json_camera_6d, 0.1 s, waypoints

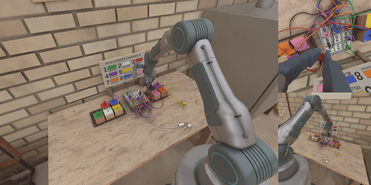R 39 -57 1000, -14 62 77, -98 -18 -4, 12. Base. Camera 760, -3 -77 -64
{"arm": {"position": [0.039, -0.057, 1.000], "rotation": [-0.108, 0.764, -0.636, -0.984, -0.175, -0.043], "gripper": 0.012}, "base": [0.000, 0.000, 0.000]}

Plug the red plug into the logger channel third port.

{"arm": {"position": [-0.006, -0.070, 1.020], "rotation": [0.128, 0.865, -0.486, -0.988, 0.067, -0.141], "gripper": 0.000}, "base": [0.001, -0.001, 0.000]}
